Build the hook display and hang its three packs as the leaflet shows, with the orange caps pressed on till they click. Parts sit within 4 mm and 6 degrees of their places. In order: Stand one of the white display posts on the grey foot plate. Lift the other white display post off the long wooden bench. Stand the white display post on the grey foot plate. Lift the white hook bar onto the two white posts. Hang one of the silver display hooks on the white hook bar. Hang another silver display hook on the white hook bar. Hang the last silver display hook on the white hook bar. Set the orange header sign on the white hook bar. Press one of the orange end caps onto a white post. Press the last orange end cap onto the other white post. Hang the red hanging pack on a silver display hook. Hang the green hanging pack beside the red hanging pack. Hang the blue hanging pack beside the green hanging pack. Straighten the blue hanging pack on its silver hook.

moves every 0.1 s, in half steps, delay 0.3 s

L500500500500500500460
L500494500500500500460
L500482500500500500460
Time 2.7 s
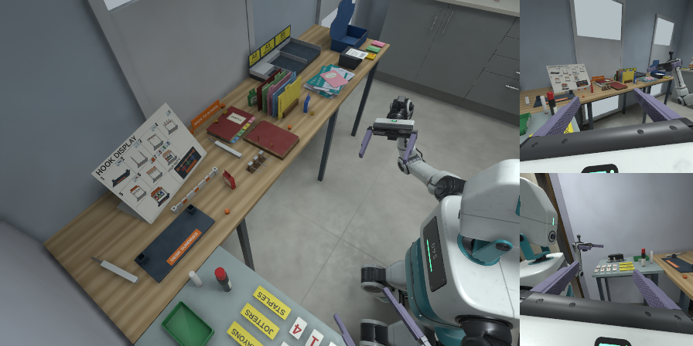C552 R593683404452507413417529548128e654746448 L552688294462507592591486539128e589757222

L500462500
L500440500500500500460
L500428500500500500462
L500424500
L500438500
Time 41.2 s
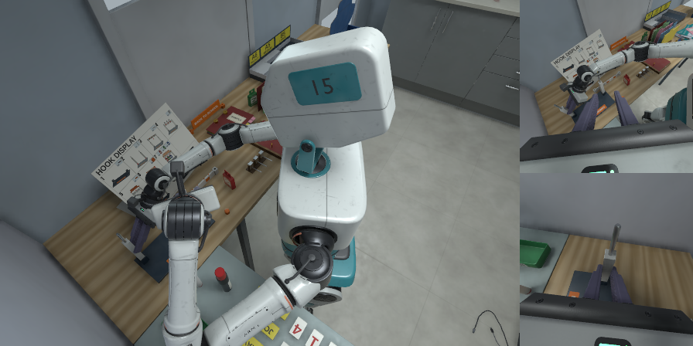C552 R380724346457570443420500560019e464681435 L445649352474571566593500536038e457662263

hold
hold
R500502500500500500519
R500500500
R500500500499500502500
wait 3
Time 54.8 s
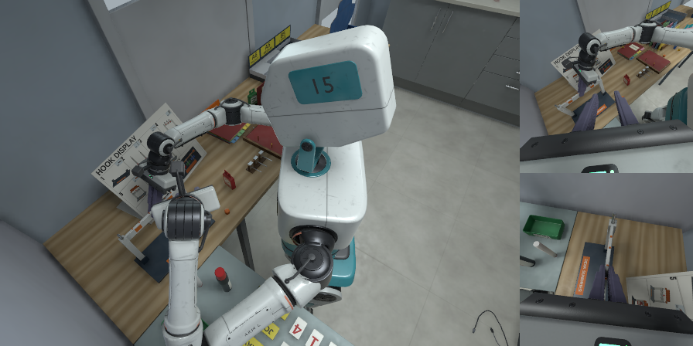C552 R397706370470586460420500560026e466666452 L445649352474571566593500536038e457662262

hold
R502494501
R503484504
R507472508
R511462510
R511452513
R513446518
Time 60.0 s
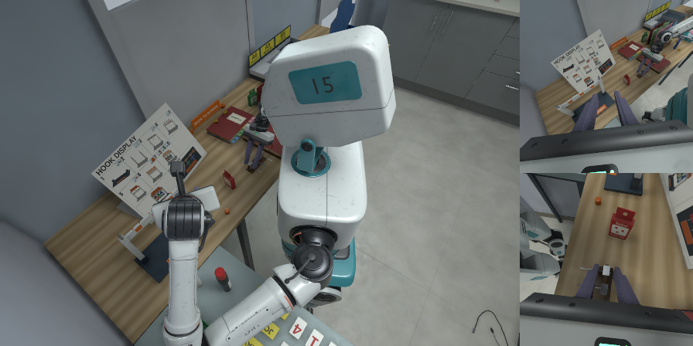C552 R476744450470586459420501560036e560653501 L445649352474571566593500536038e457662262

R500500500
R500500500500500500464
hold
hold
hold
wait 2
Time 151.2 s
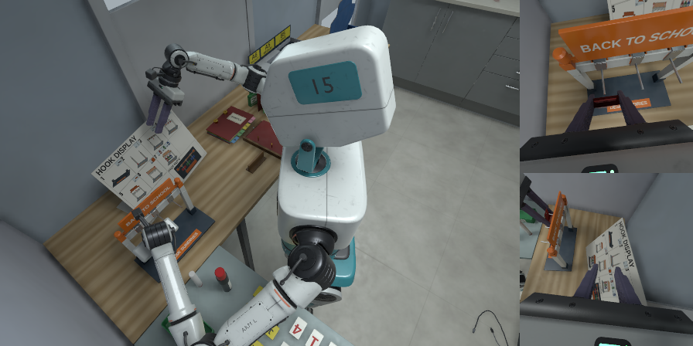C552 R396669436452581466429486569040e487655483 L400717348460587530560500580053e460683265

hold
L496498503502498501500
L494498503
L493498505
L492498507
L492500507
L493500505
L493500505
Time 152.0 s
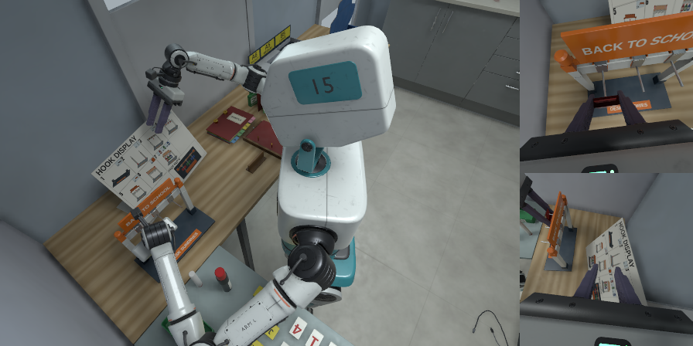C552 R396669436452581466429486569040e487655483 L399717349460586530560500580053e459683265

L493500505
L492500507
L492500507
L493500505
L493500505
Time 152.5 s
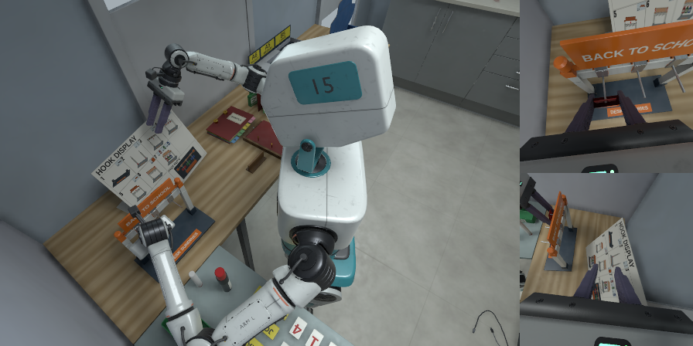C552 R396669436452581466429486569040e487655483 L397717350460586530560500580053e458683268

L493500505
L493502505
L493502505
L495502504
L496502503
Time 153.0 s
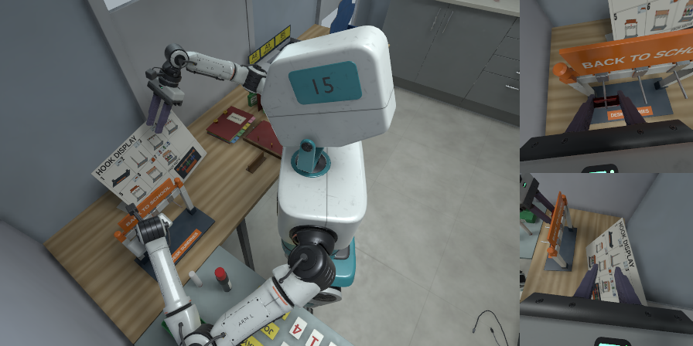C552 R396669436452581466429486569040e487655483 L394717352460586530560500580053e456683270

L496502503
hold
hold
hold
L500500500500500500506
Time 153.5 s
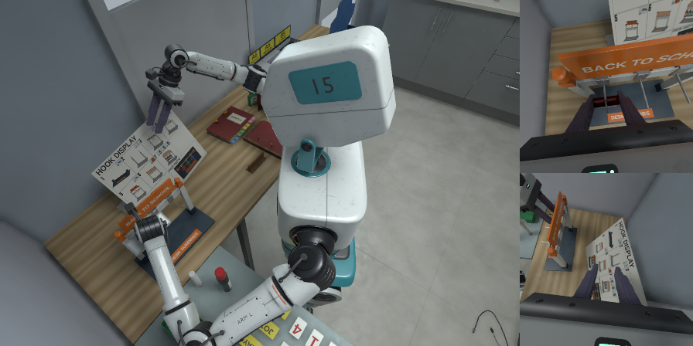C552 R396669436452581466429486569040e487655483 L393717353460586530560500580053e456683271

hold
hold
hold
hold
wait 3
L505498496
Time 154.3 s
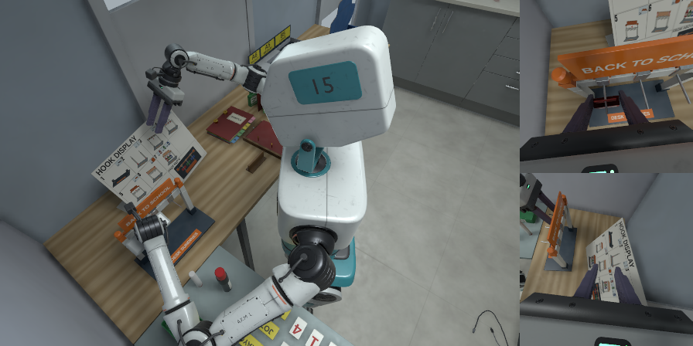C552 R396669436452581466429486569040e487655483 L393717353460586530560500580059e456683271

L512496490
L523490482
L533484476
L538480470
L542478468
L542472463498502499500
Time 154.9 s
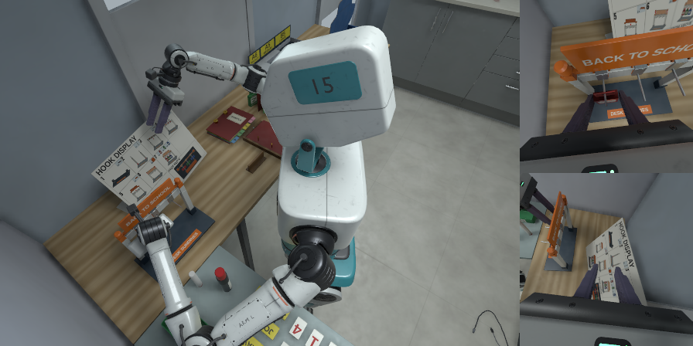C552 R396669436452581466429486569040e487655483 L398715350459586530560500580059e458682267

L537464459498506499519
L529452452499512497500
L522440444499516497500
L514430438496520498500
L509424435496524498500
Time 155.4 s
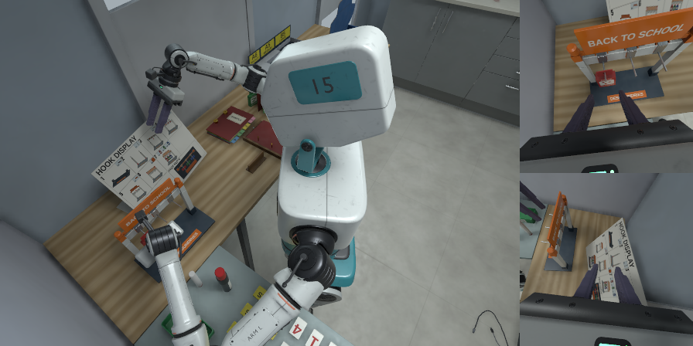C552 R396669436452581466429486569040e487655483 L408706338461587531563500577059e465678256

L507420434496526498500
L507420434496524498500
L507420434496524500500
L507422434496524500500
L506430440496522498500e498466499
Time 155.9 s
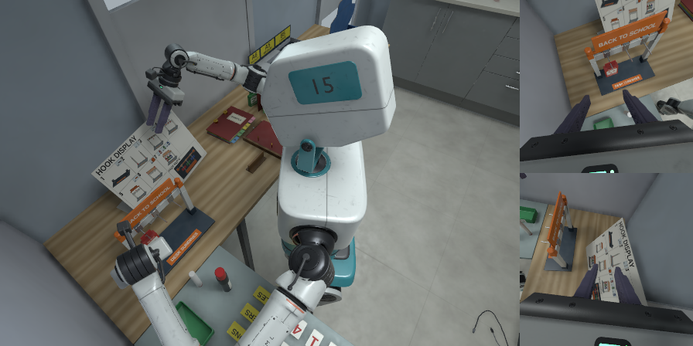C552 R396669436452581466429486569040e487655483 L411684320470588537579501561078e471668248

Re500498500 L506440449496518498500e502460496
L505458464498512499500e504468497
L502476479497508501500e503480499
L500490491e504492497
L499498497500500500500
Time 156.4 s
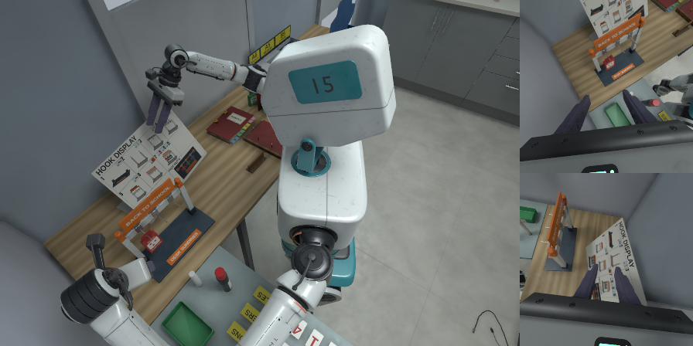C552 R396669436452581466429486569040e487655483 L414666305478589540589502545078e472659247

hold
hold
B499500499
B493500490
B482500474
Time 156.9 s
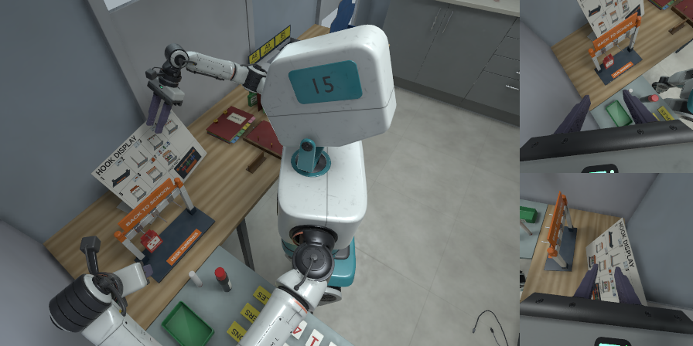C552 R396669436452581466429486569040e487655483 L414665304478589540590503544078e472658246

R505498503 L504496502 B471501457
R507496504 L505496503 B463502445
L503498504 B459502440
R500500500 B460502441
R500500500 B465502447
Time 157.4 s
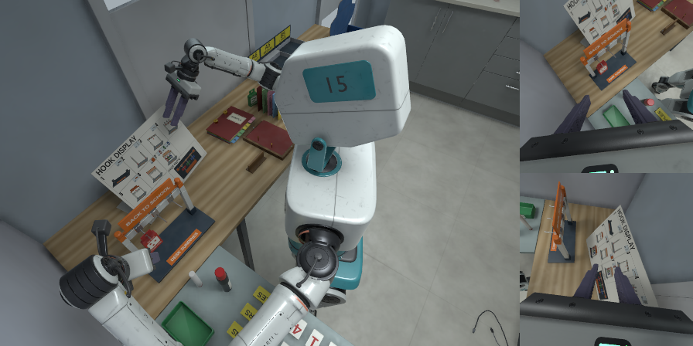C552 R417669451448581473437486577040e513655487 L418665318483589542595502532078e470658254

B473502459
L496502498 B484501476
R495502497 L496502495 B495500490
R492504498 B501500489
B502500481
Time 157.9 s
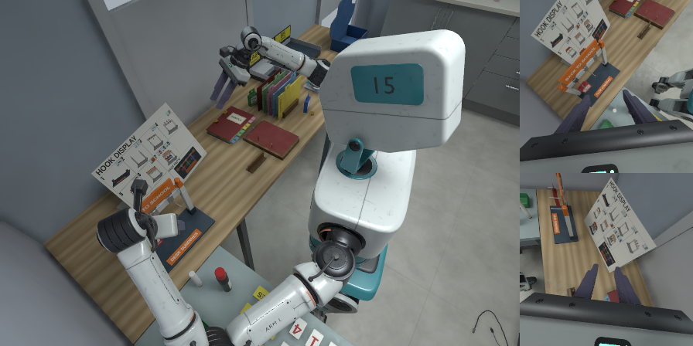C552 R452668468444581482452486587040e552655486 L430665336490589544599503515078e468657264

B501500479
hold
R501498498 B500500494
B502500491
B504500484
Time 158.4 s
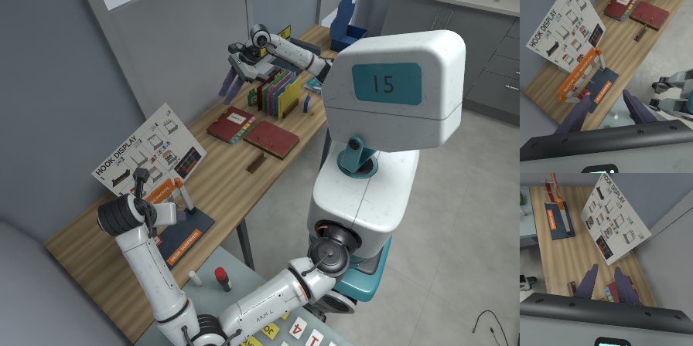C552 R457669474443581485457486589040e558655487 L428665344493589545599503510078e463658270

B506500477
R501502503 B508500470
R502500501 B510499464
L499500502 B511499459
B512500454
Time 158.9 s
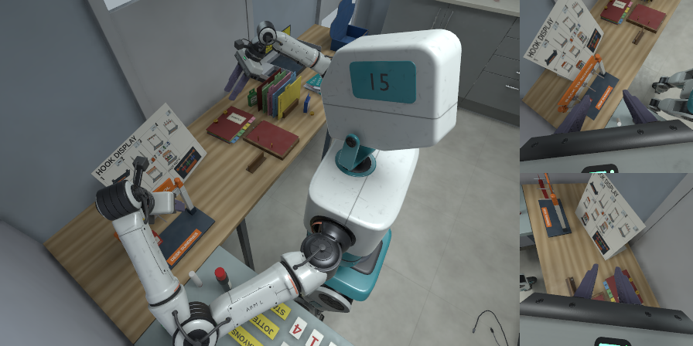C552 R463669483442581489463486592040e565655489 L425665355496589545600503503078e455658279

B514500448
R500500500 L500500500 B516499443
B517499438
B517499434
R502500501 L502500501 B518499431
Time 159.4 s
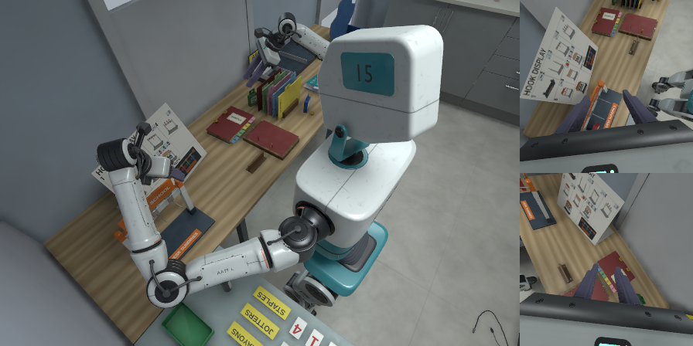C552 R480669502441581499479486597040e580655491 L421665383504589545599503486078e440657299

B519498428
B520498424
B521499422
B521499420
B522498419
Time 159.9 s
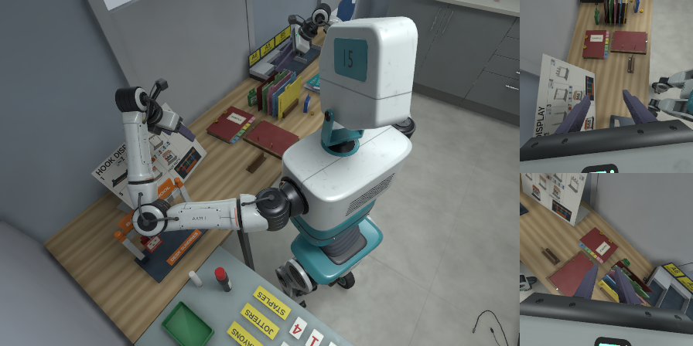C552 R515669527443581515505486599040e607655490 L426665428516589542592502460078e422657341

B522498418
B522498418
B522498419
B521499420
B521499420
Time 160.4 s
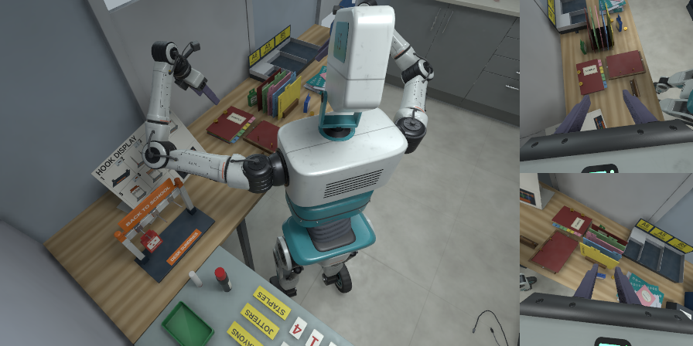C552 R566669544452581533539486591040e642655476 L449665481529589534573502431078e415658406

B521499422
B520498425
B519498428
B518499431
B517499435
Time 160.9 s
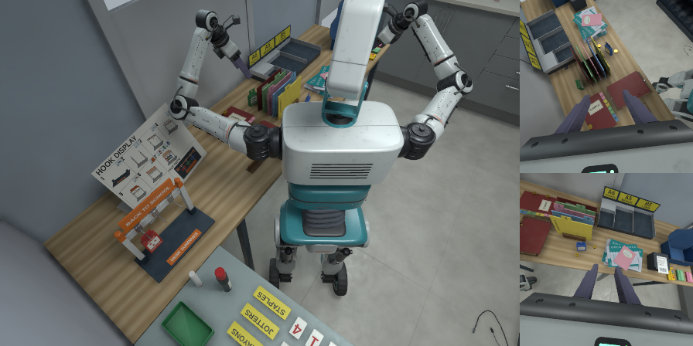C552 R609669544463581545563486577040e662655460 L479665516538589525551502414078e425657448

B516499439
B515499443
B514500448
B513500454
R497500501 L497500501 B511500459
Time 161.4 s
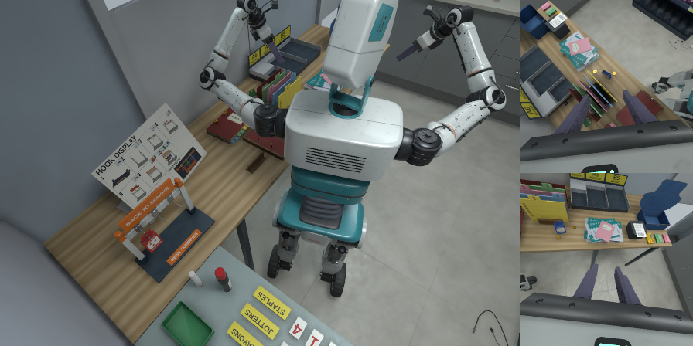C552 R651669532476581554581486556040e679655434 L518665541543589513525502403078e450657495

B509499465
B508499471
L498500499 B506500478
R499500502 B504500484
R496498503 L496500500 B502500490
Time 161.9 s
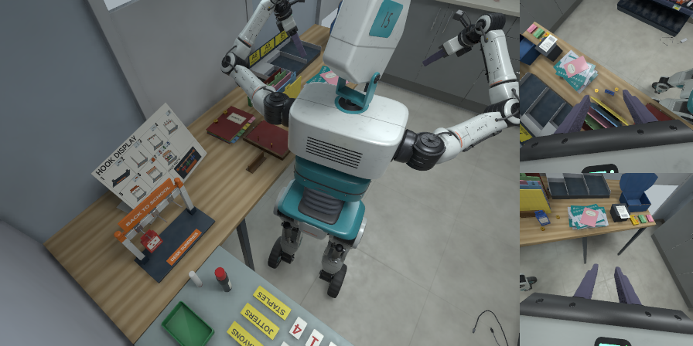C552 R672669521485581557589486543040e685655419 L542665550545589507510503401078e468657515

hold
hold
hold
hold
hold
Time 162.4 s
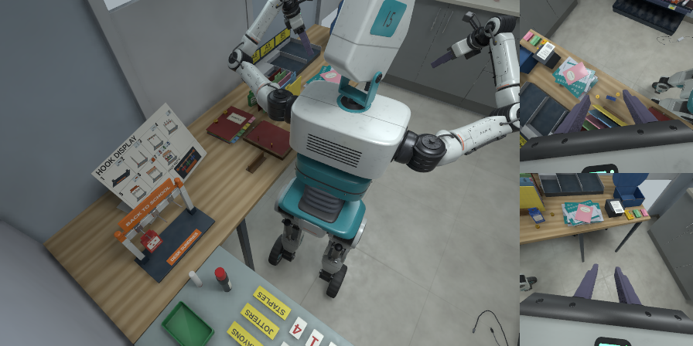C552 R676669518487581557590486540040e686655416 L547665551545589505507503400078e472658518

L495506509500502500500
L490512520500506500500e496496498
Re500498500 L481522537499512502500e495494497
L471530555501518503500e504498502
L465540567501522503500e512504506
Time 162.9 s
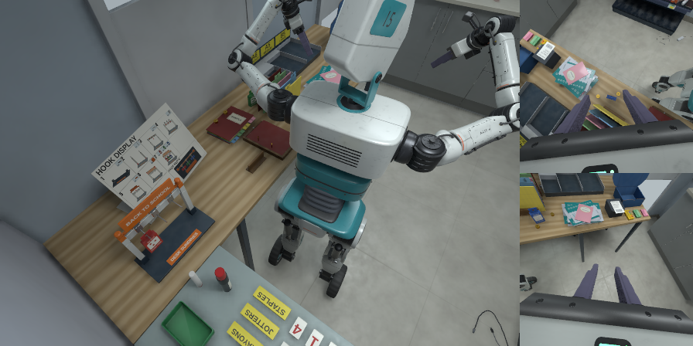C552 R676669518487581557590486541040e686655417 L546666553545589505506503400078e471658518

L460546574502524505500
L452550567503524504500
L444552556503524504500e508496502
L431556541502524505500e500496500
L424558530502524505500e496504498
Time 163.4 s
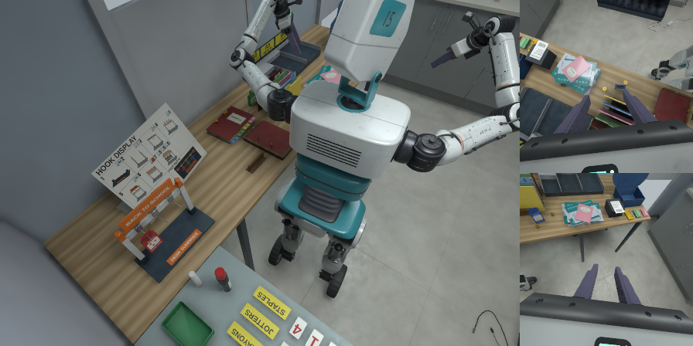C552 R676669518487581557590486540040e686655416 L535678571543590495484502401078e475658520

L420560524503524504500
L418562523503524504500
L418560518502526505500
L419560512502526505500
L420556501502526505500
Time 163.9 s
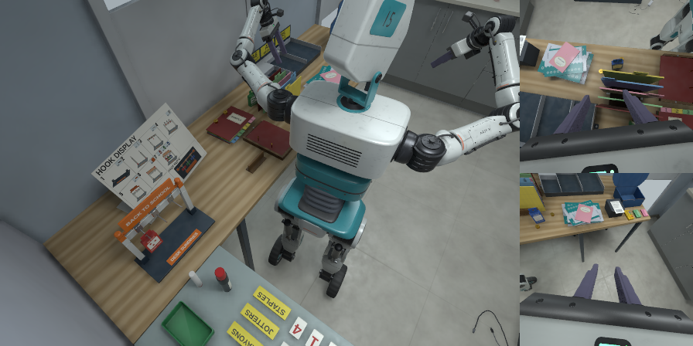C552 R676669518487581557590486541040e686655417 L514694580538592487461503408078e474659520

L420552485502526505500
L419550469502524505500
L418548458501524503500
L428546456501522503500
L442548461501518503500
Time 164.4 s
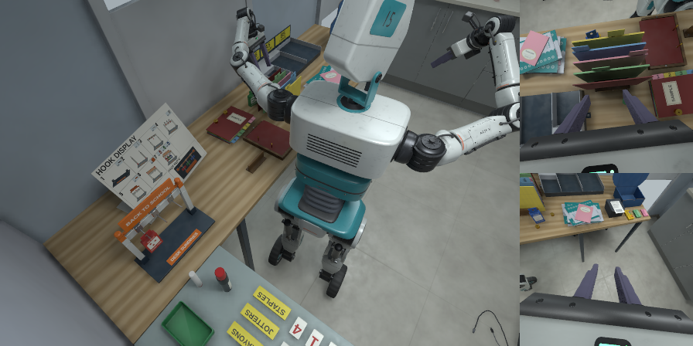C552 R676669518487581557590486541040e686655417 L492710578529593479440501420078e471661518

L463546472501514503500
L481542481499508502500
L492530489
L498520495
hold
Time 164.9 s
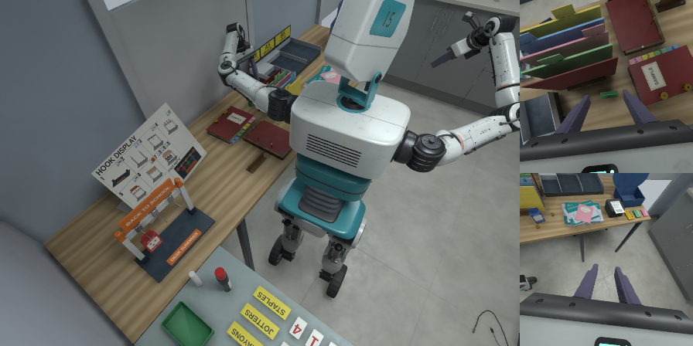C552 R676669518487581557590486541040e686655417 L478722569524594476428500431078e460665511

L502502501
hold
hold
L500504500
L501510498
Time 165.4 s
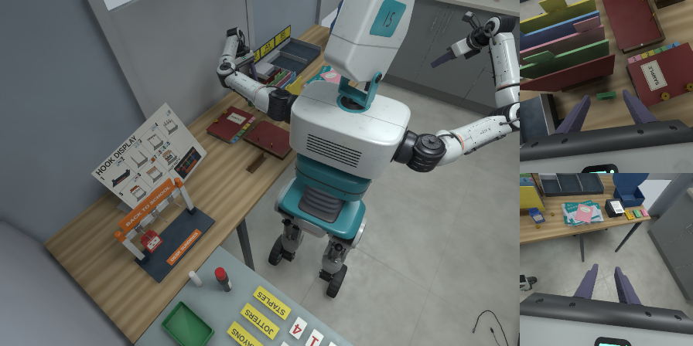C552 R676669518487581557590486541040e686655417 L478725568524594475428500431078e459666510

L505520496
L505530494502500501500
L507538495
L505538494
L505536494
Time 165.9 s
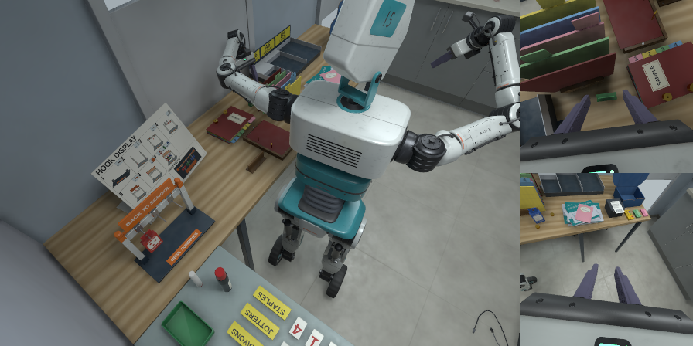C552 R676669518487581557590486541040e686655417 L478729567524594475428500431078e459667509

L505532494
L505524496
L504518497
L504512497
L503506499
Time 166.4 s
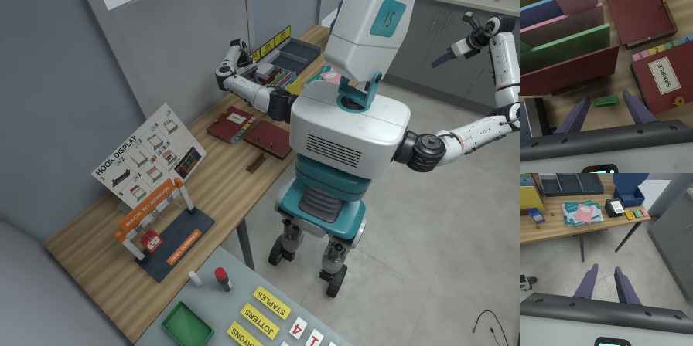C552 R676669518487581557590486541040e686655417 L480739565524594476428500431078e457669507

L500502500
L500502500500500500473
hold
hold
hold
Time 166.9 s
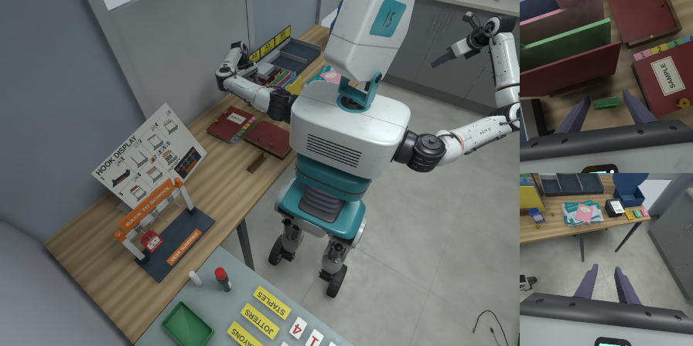C552 R676669518487581557590486541040e686655417 L481741565524594476428500431078e457669507

hold
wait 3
L500494500
L500484500
L500470500
L500458500
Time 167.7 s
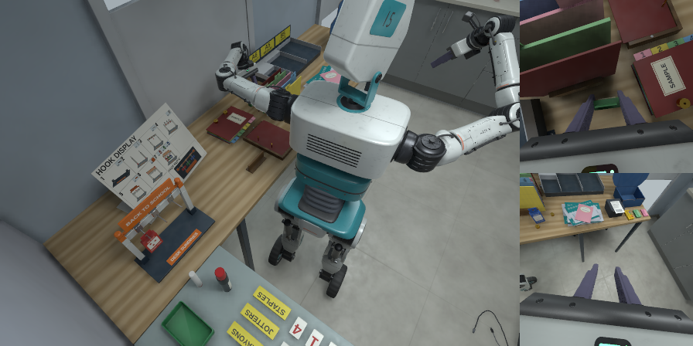C552 R676669518487581557590486541040e686655417 L481741565524594476428500431053e457669507

L504444505500498500500
L511434510500492500500
L519424516500486500500
L528418524498484499500
L532414530498480499500
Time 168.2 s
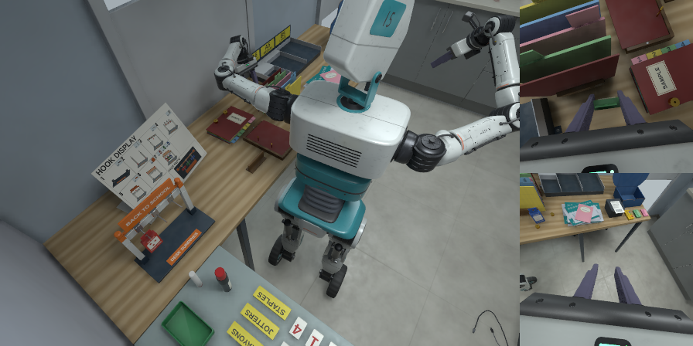C552 R676669518487581557590486540040e686655417 L481729566524594476429500430053e457666507

L534412534500476500500
L534410534499476502500e538466531
Re499498497 L537412533500478500500e542448528
L542418528500476500500e535446518
L545426521500476500500e529450513
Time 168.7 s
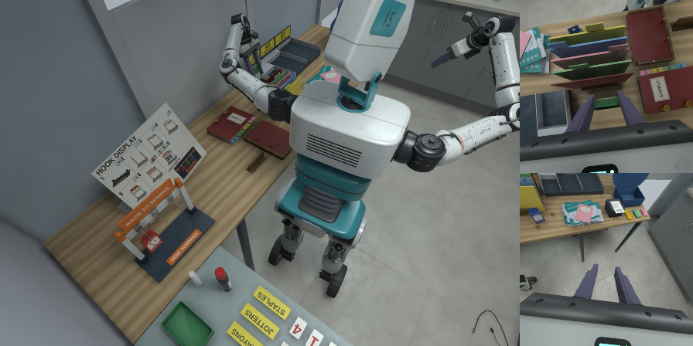C552 R676669518487581557590486540040e686654416 L489706573528594481444500417053e466660515

L560444506502478501500
L572466492502476501500
L584484478500476500500
L593496469499476497500
L595500464499476497500
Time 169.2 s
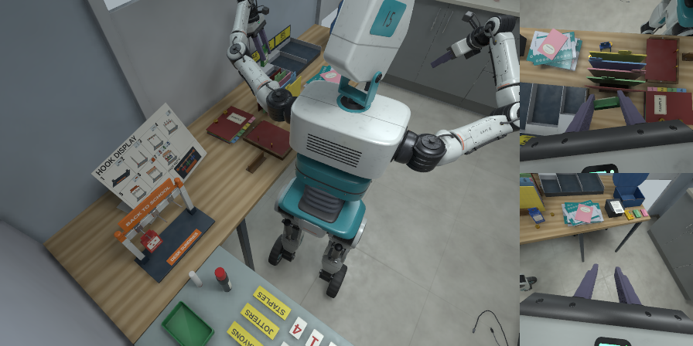C552 R676669518487581557590486541040e686654416 L501687579531594487462500408053e472650518

L595500464499476497500
L595502464500476500500
L595500464500476500500
L595500464499476497500
L597500465499476497500e523492512
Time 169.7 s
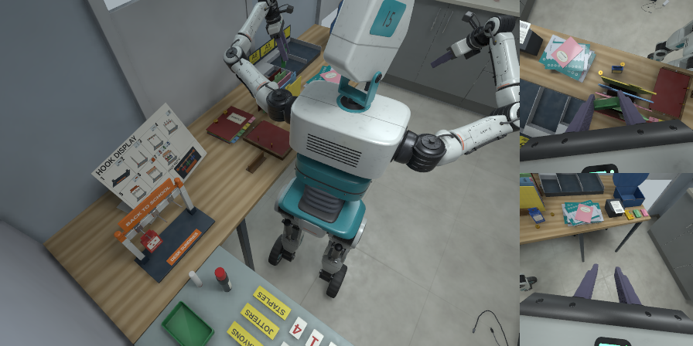C552 R676669518487581557590486541040e686654416 L529685570533594496486500401053e469654517

L594500466499476497500
L594500463498478499500
L589500458498476499500
L585500454501476498500
L575500442501476498500
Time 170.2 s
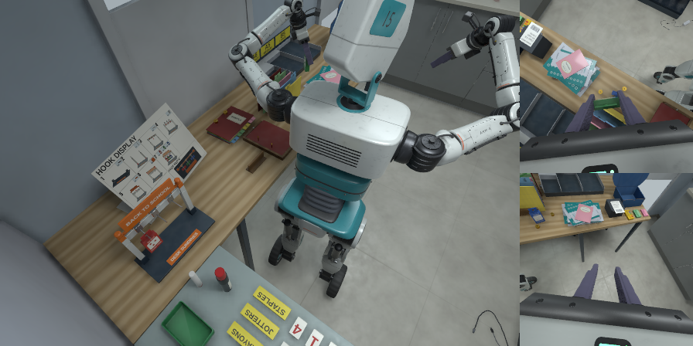C552 R676669518487581557590486541040e686654416 L556685560534594503509500400053e477652521

L565500430500476500500
L560498423498476499500
L557498421498476499500
L549500428500478500500e539478507
L541500438500482500500
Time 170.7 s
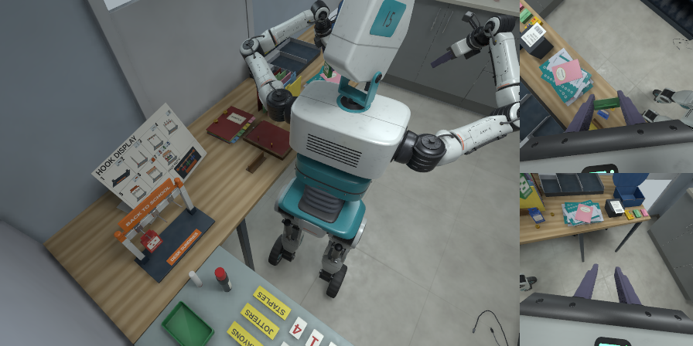C552 R676669518487581557590486541040e686654416 L577685543532594511532501405053e488649525

L528500456498488499500
L517500473498492499500
L508500488
hold
hold
